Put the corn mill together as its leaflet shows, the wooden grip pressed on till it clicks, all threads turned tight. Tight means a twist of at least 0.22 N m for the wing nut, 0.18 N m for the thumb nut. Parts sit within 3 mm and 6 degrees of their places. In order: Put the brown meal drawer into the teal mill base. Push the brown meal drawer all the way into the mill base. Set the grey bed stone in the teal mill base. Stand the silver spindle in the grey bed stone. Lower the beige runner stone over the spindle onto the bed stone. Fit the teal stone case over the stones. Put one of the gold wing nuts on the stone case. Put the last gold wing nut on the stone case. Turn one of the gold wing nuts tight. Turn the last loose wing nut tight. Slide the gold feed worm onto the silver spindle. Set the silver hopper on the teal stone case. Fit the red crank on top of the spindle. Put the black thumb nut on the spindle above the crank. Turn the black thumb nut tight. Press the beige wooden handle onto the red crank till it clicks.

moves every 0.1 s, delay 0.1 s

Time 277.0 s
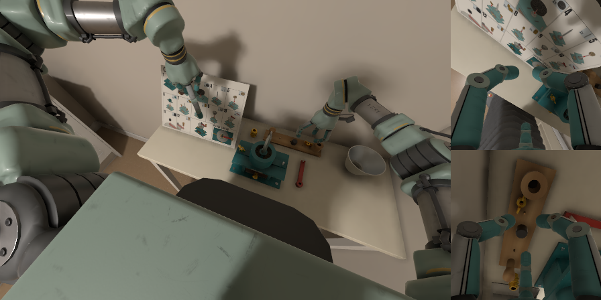C558 R602637351504600500434502424055t500475646i521512647m450529647e610572281 L473586361506595531566472570078t500519646i517490647m410448634e401528326

R505513506501531503500
R504516503501520502500
hold
R501505499
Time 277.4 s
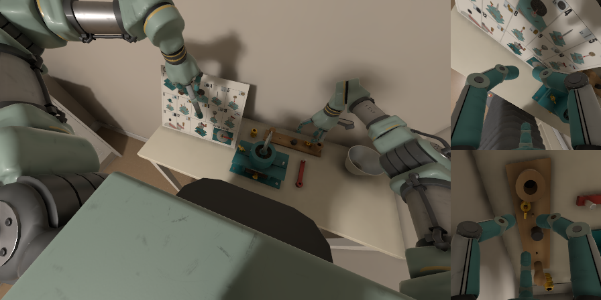C558 R603642354500600500413500451055t500475646i521512647m450529647e606576283 L473586361506595531566472570078t500519646i517490647m410448634e401528326

hold
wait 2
Rm509495500
hold
hold
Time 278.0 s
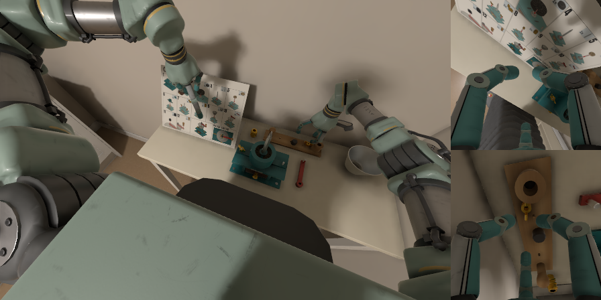C558 R603642354500600500412500452053t500475646i521512647m453527647e606576283 L473586361506595532566472570078t500519646i517490647m410448634e401527326

Rm506496501
Rm506497501
Rm506497501
Rm506496500
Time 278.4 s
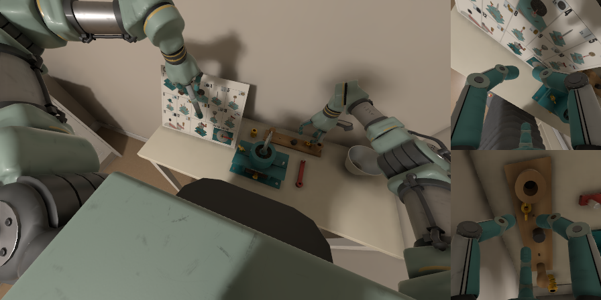C558 R603642354500600500412500452047t500475646i521512647m460523647e606576283 L473586361506595531566472570078t500519646i517490647m410448634e401528326

Rm506496500
Rm506496500
Rm506496500
Rm506496500
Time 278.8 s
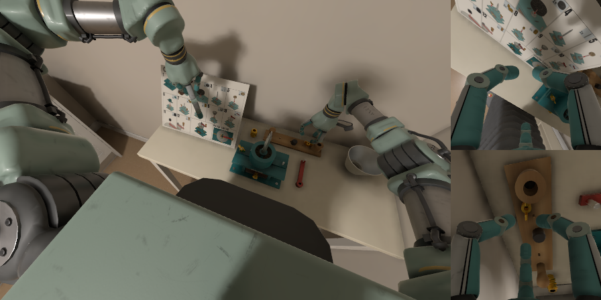C558 R603642354500600500412500452042t500475646i521512647m467519648e606576283 L473586361506595531566472570078t500519646i517490647m410448634e401528326

Rm506496500
Rm507497499
Rm506497499
R500504498500501500500
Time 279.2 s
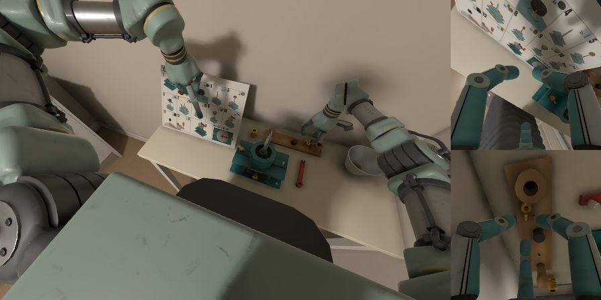C558 R603642354500600500412500452036t500475646i521512647m474514647e606576283 L473586361506595531566472570078t500519646i517490647m410448634e401528326

R500513498500502500500
R500521498
R500525498
R500525498500501500500
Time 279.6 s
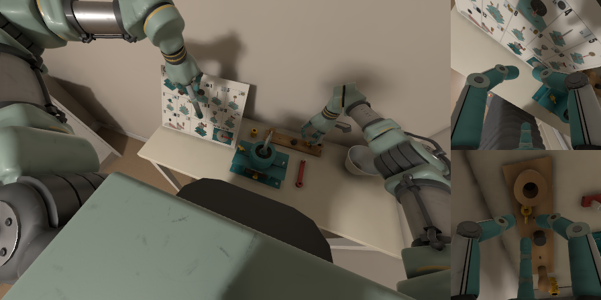C558 R603646354500600500412500453034t500475646i521512647m478513647e605578283 L473586361506595532566472570078t500519646i517490647m410448634e401528326

R500522498
R500516498
R499509498
hold
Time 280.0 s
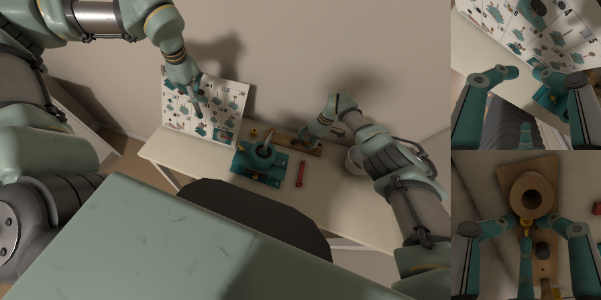C558 R603654354500600500411500454034t500475646i521512647m478513647e602581284 L473586361506595531566472570078t500519646i517490647m410448634e401528326

hold
Ri501500500
hold
Rt500505501
Ri496498501
Rt500505501m501499500
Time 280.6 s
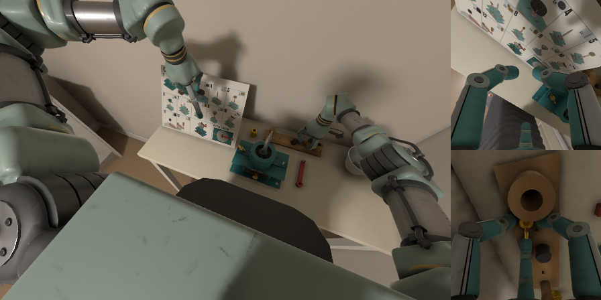C558 R603655354500600500411500454032t500477647i521512647m478513647e601582284 L473586362506595531566472570078t500519646i517490647m410448634e401528326

Rt500505501m501500500
Rt500505501
Rt500507500
R500500498t500508499
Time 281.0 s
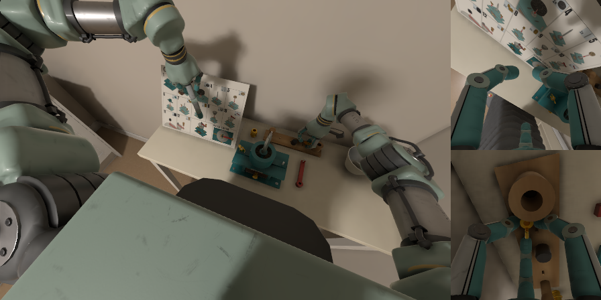C558 R603654354500600500411500454025t500483648i518511648m479512647e601582285 L473586362506595532566472570078t500519646i517490647m410448634e401528326

Rt500509498i499499500
Rt500512496m499500500
Rt500512494
Rt500509494
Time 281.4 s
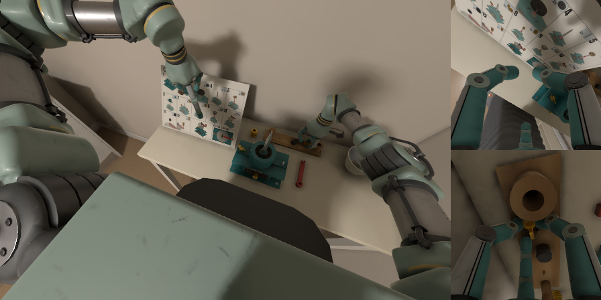C558 R603654354500600500411500454022t500490647i519512648m479512647e601582284 L473586362506595531566472570078t500519646i517490647m410448634e401528326

Rt500504496
Rt500500497
Rt500497499
Rt500495501
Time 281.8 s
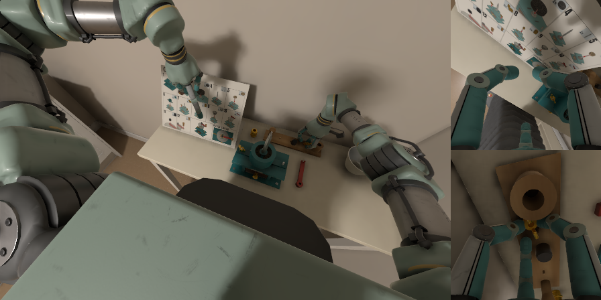C558 R603654354500600500411500454023t500489645i519512648m478512647e601582285 L473586362506595532566472570078t500519646i517490647m410448634e401528326

Rt500494503
Rt500499502
Rt500505500
Rt500507500
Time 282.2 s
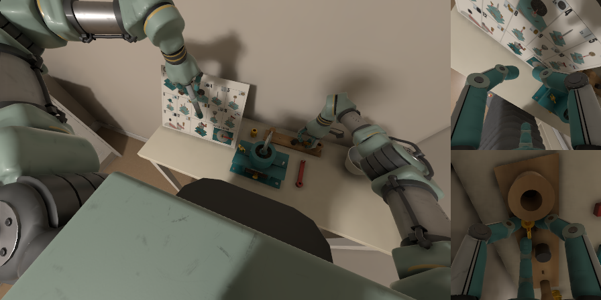C558 R603654354500600500411500454025t500485647i518511648m478512647e601582285 L474586362506595532566472570078t500519646i517490647m410448634e401528326

R500498498t500507499
R500491498t500507499
R496482497501497500500t500506497
R484469492501489500500t500504497
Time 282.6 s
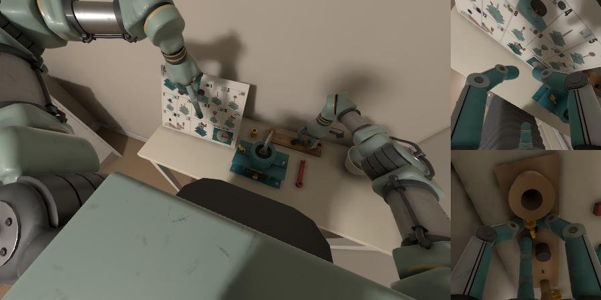C558 R603653354500600500411500454023t500490648i519513649m478512647e601582284 L473586362506595531566472570078t500519646i517490647m410448634e401527326

R470461485501479500500t500499497
R458460474500471500500t500497498
R451464464500467501500t500496498
R448470456499465501500t500495500
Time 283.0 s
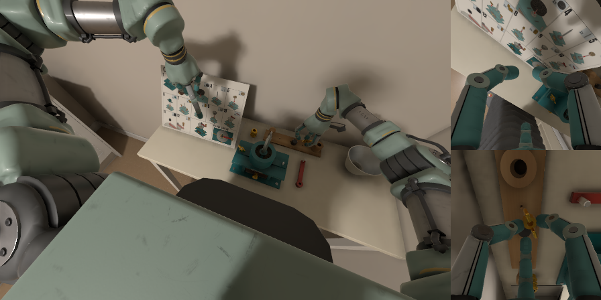C558 R594642350501600501424501435024t500488645i519512649m478512647e608578281 L473586361506595531566472570078t500519646i517490647m410448634e401527326

R448475452499464501500t500497502
R448478450499464500500
R449480449500464500500t500505501
R449482447500464500500t500505501i498498500
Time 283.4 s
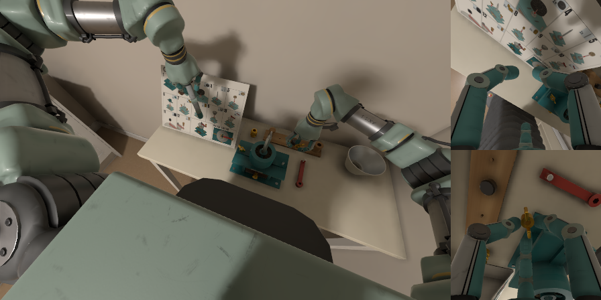C558 R577634335500600501455501411025t500484647i518511648m478512647e615574276 L473586362506595531566472570078t500519646i517490647m410448634e401528326

R452485450500466501500t500505500
R461493458499472501500t500507499i497498500
R472501470499480500500t500507497
R485503482499489500500t500507496
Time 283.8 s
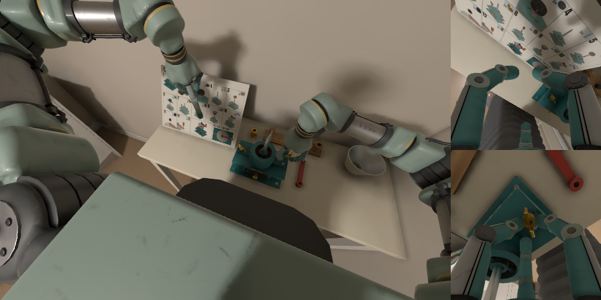C558 R562630321500600501489501401023t500489648i519512650m478512647e617571276 L474586362506595531566472570078t500519646i517490647m410448634e401528326

R493502492t500504496
Rt500500497
hold
hold
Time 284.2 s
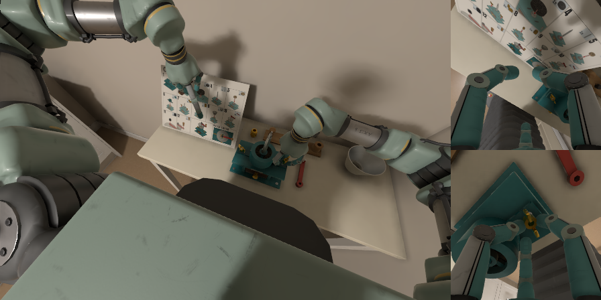C558 R559631318500600500496500400023t500490645i519513650m478512647e616572276 L474586362506595531566472570078t500519646i517490647m410448634e401528326

Rt500498502
R500500498496500499500t500500502
R498501499492500497500t500502501
R498503500489500495500t500504501
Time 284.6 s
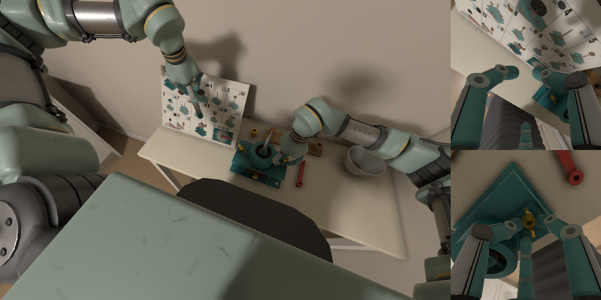C558 R559632318500600498496498400023t500488647i518512650m478512647e616572276 L473586362506595532566472570078t500519646i517490647m410448634e401528326

R498504500488500495500
R498505500491500496500
R499506499t500503498
R500506498
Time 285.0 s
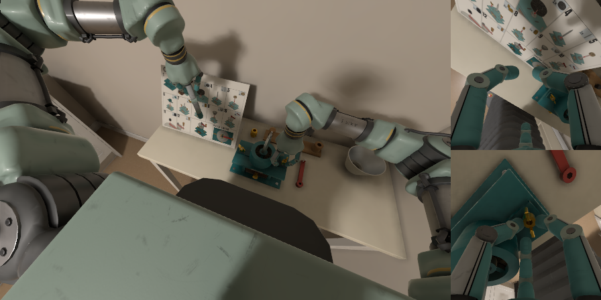C558 R558634317506599486496486401023t500489648i518512650m478512647e611570282 L474586362506595531566472570078t500519646i517490647m410448634e402528326

R501506498
R501506498
R500506499
R500505499
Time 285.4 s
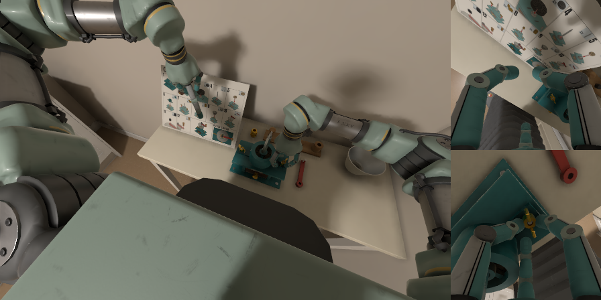C558 R558636318506599486496486401022t500490647i518513650m478512647e610571282 L474586362506595532566472570078t500519646i517490647m410448634e401527326

hold
hold
hold
hold
Rt500498500i498497499
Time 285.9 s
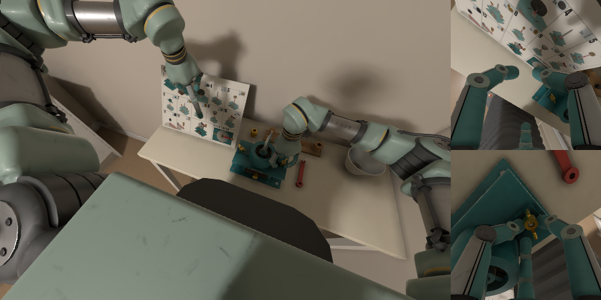C558 R558637318506599486496486401023t500490646i518513650m478513647e610572282 L474586362506595531566472570078t500519646i517490647m410448634e402528326

Rt500499500i500499500
Ri501500500m499501500
R501498499t500498500i502501500m498501500
R501492499t500496500i504502499m496502500
R501485499t500492500i505502499m495503500
R500478498t500487500i504501498m493504500
R500475498t500490500i501499498m495503500
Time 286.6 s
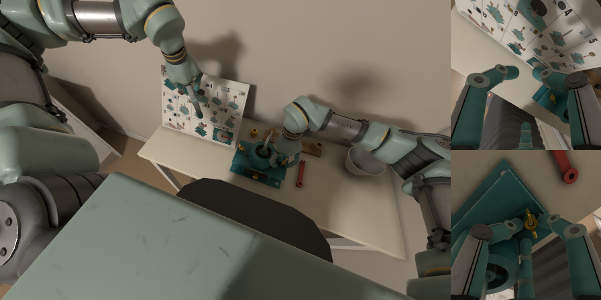C558 R559634318506599486496486401032t500484646i522515649m474515647e610570282 L474586362506595531566472570078t500519646i517490647m410448634e401527326

R500474498i499497498m499500500
R501477498m503498500
R501484498i499498499m505497500
Rm506497500
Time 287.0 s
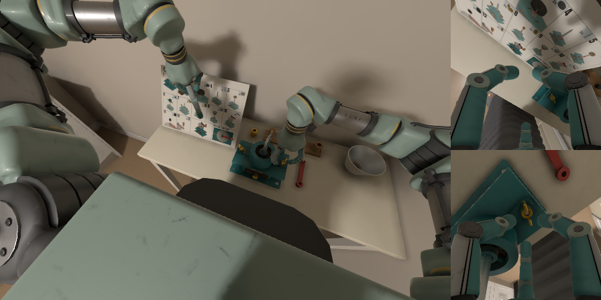C558 R559627317506599486496486401038t500476646i522513647m473516647e611565283 L474586362506595532566472570078t500519646i517490647m410448634e401528326

Ri499499500m506497500
R500498499
hold
hold
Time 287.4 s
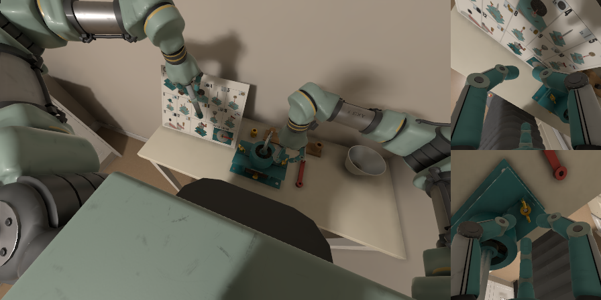C558 R559626317506599486496486401033t500476646i521512647m478513647e611564283 L474586362506595531566472570078t500519646i517490647m410448634e401527326

hold
R498494490498506502500t500496500i504502500m496502500
R495490481496512504500t500487500i511506500m489506500
R492486471493518506500t500479500i518510500m482510500
R491486467492521506500t500475500i522513500m478513500
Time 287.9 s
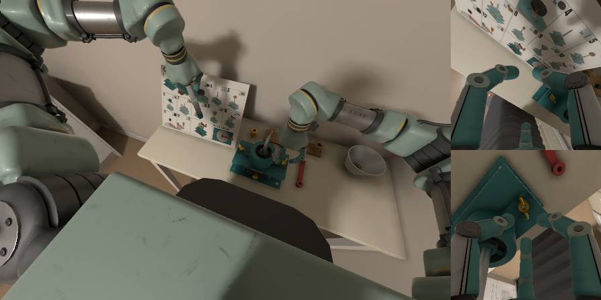C558 R557624314502599483489483402046t500468647i527515647m474515647e613566281 L474586362506595531566472570078t500519646i517490647m410448634e402527326

R493494472493518505500t500474500i524514500m476514500
R495503481495512504500t500474500i525515500m475514500
R497507489497506502500t500481500i518510499
Ri510506499
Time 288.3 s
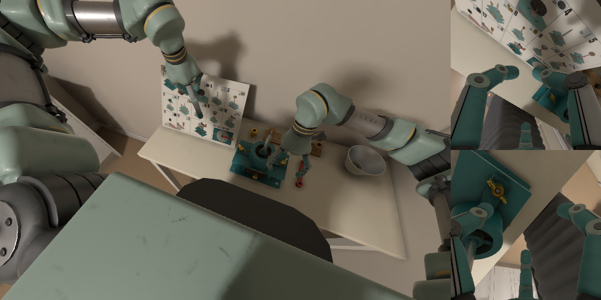C558 R554623306493597476472475407111t500436647i555532648m446531648e615570278 L474586362506595532566472570078t500519646i517490647m410448634e401528326

hold
hold
hold
hold
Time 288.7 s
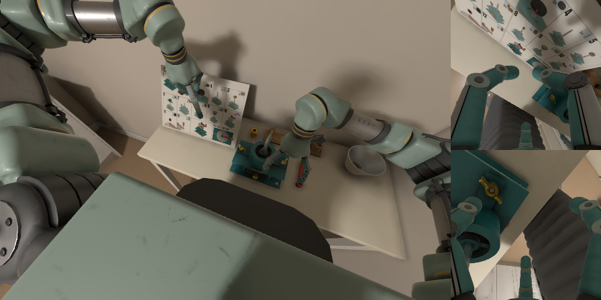C558 R554624306493597476471474408124t500430647i561535647m440535647e615571278 L474586362506595531566472570078t500519646i517490647m410448634e401528326

R501506499e498508499
R501513499
R503518499
R505517499
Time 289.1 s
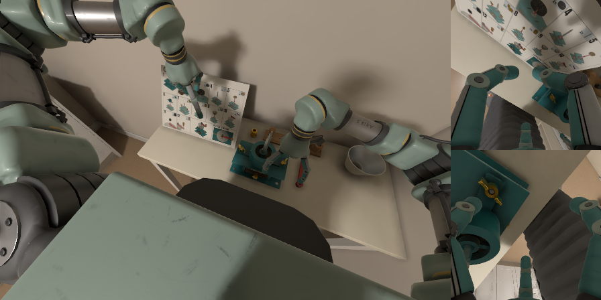C558 R554625306493597476471475408124t500430647i561535647m439535647e615573278 L474586362506595532566472570078t500519646i517490647m410448634e401528326

R513511498
R520506494
R522501487
R518500479
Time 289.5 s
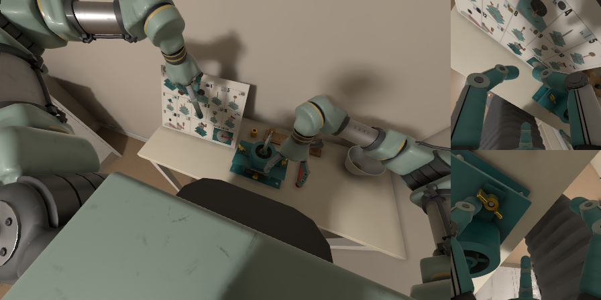C558 R558630305492597476471475408124t500429647i561535647m439535647e618575274 L474586362506595531566472570078t500519646i517490647m410448634e402528326

R508499474
R498499473t500502500
R486499477
R479499485t500504501
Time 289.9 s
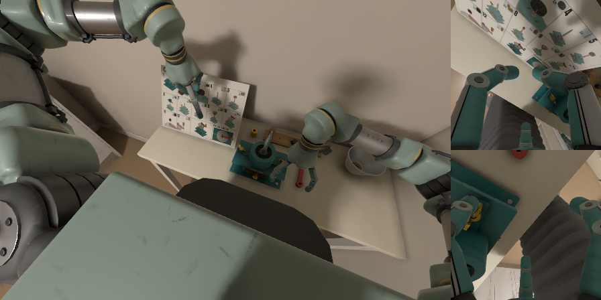C558 R561630299493597476471475407126t500426646i561535647m439535647e621575270 L474586362506595531566472570078t500519646i517490647m410448634e401528326

R474499496t500505501
R475499507t500505501
R482499518t500504501
R492499524
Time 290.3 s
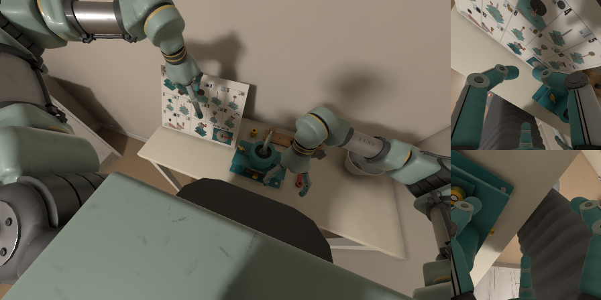C558 R553630297493597475471474408123t500432647i561535647m439535647e616577275 L473586362506595532566472570078t500519646i517490647m410448634e401528326

R504499525
R515500521t500497500
R523500511t500495499
R527500501t500494499
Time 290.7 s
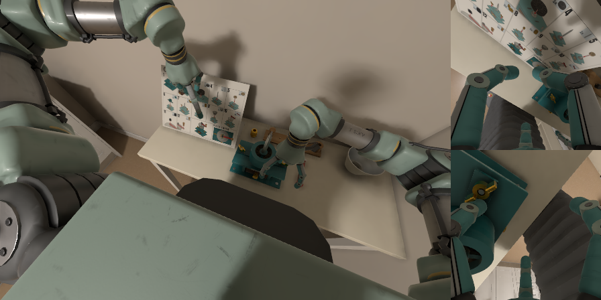C558 R553630304493597475471474408120t500435648i561535647m439535647e615576277 L474586362506595532566472570078t500519646i517490647m410448634e402528326

R526500489t500494498
R520499479t500495499
R509499473t500497499
R497499472
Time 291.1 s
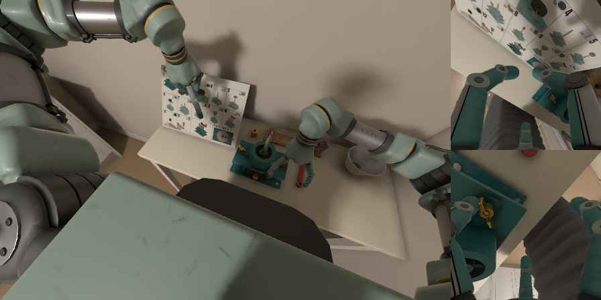C558 R561631303492597476472475407126t500427646i561535647m439535647e619574272 L474586362506595531566472570078t500519646i517490647m410448634e402528326

R485499477499501500500t500503500
R478499485t500505501e490512506
R475499497t500507502
R476499508t500508502
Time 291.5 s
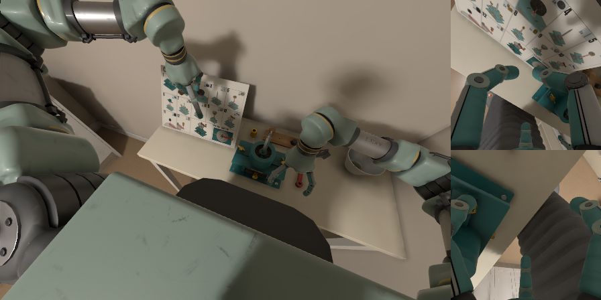C558 R558631296492597476471475408128t500424645i561535647m439535647e620576270 L473586362506595532566472570078t500519646i517490647m410448634e401528326

R483499519
R492499525t500503501
R504499525
R515499520t500498500
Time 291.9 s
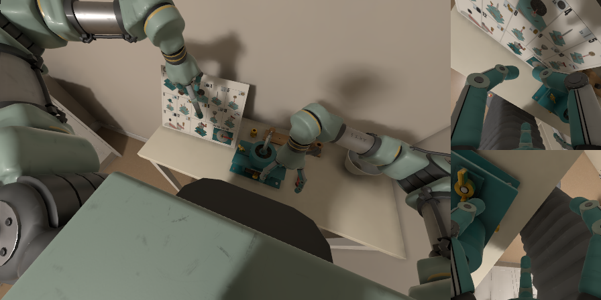C558 R552631300492596475471474408121t500434647i561535647m439535647e615578276 L474586362506595532566472570078t500519646i517490647m410448634e401528326

R523500510t500495499
R527500500t500493499
R526500488t500493498
R520500478t500495499
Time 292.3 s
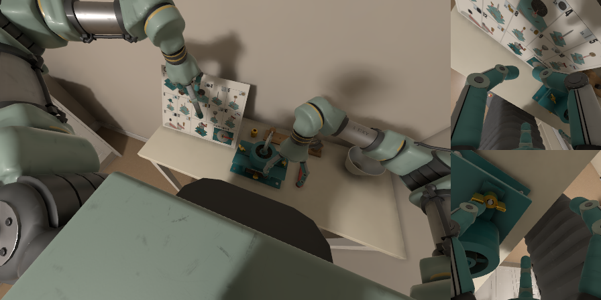C558 R557631305492597475472474408123t500432647i561535647m439535647e617575275 L474586362506595531566472570078t500519646i517490647m410448634e402528326

R508499473t500498499
R496499472
R484499478t500503500
R477499486t500505501
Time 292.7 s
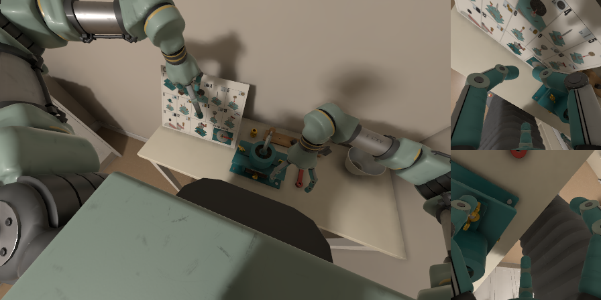C558 R560631299492597476471474408128t500424645i561535647m439535647e620576270 L473586362506595531566472570078t500519646i517490647m410448634e401528326

R475499498
R476499509t500507502
R484499519
R493499525t500503501
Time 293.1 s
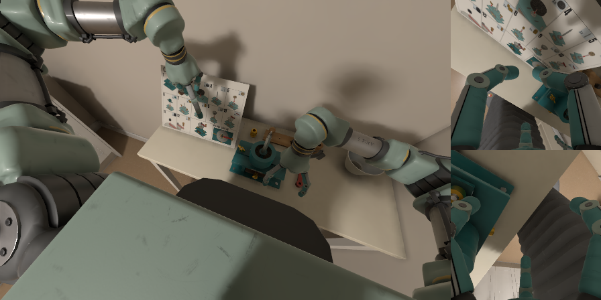C558 R554631297492597475470474408124t500429646i561535647m439535647e617578273 L473586362506595532566472570078t500519646i517490647m410448634e401528326

R506499525
R517500520t500497500
R524500510t500495499
R527500499t500493499
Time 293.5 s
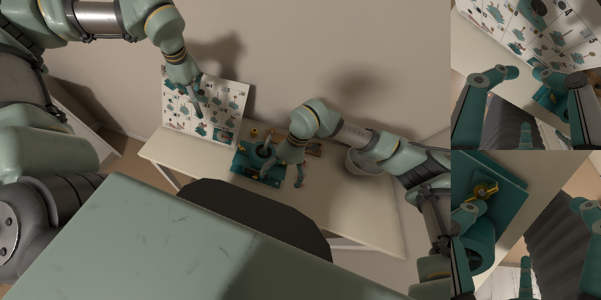C558 R554631304492596475471474408120t500436648i561535647m439535647e615576277 L474586362506595531566472570078t500519646i517490647m410448634e402528326

R525500486t500493499
R519499477t500495499e516504481
R507499472t500498499
R495499472
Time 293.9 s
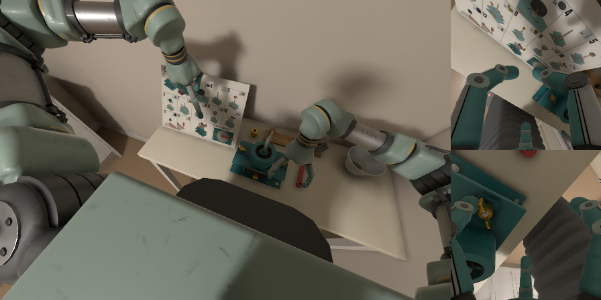C558 R561631303492597475472474408127t500426646i561535647m439535647e620575272 L474586362506595531566472570078t500519646i517490647m410448634e402527326

R483499479t500503501
R476499488t500505501
R474499500t500507502
R477499511t500508502
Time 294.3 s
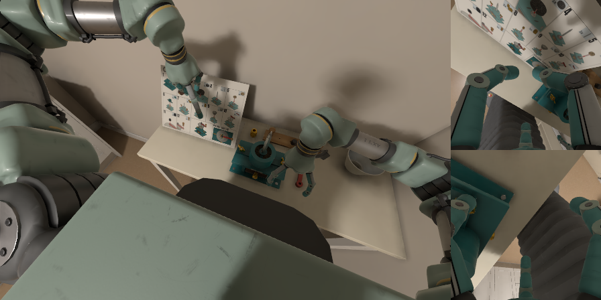C558 R556631296492597475471474408127t500425646i561535647m439535647e618578272 L473586362506595532566472570078t500519646i517490647m410448634e401528326

R485499520t500506501
R495499525
R507499524
R516499520t500497500
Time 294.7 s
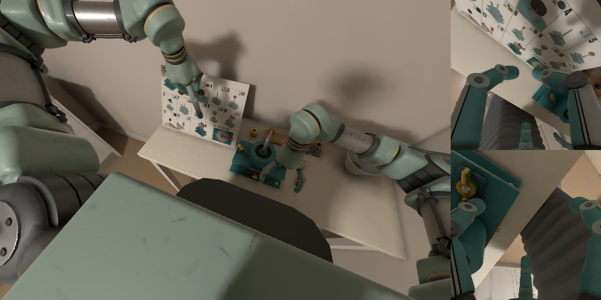C558 R552631301492596475471474408121t500435647i561535647m439535647e614578276 L474586362506595532566472570078t500519646i517490647m410448634e401528326

R516499512t500495499
Rt500493499
Rt500493499
Rt500494499
